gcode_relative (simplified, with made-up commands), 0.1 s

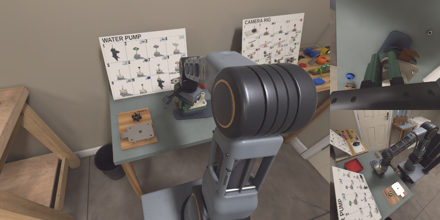R 437 -49 99, 0 0 -100, 84 54 0, 15. Base. Head -14 49. Camera 16 147 590, 64 -16 -75, -25 -97 0

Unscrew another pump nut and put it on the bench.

G91 G1 X3.0 Y0.7 Z-0.1 A0.2 B-0.1 C-12.7 S15.1
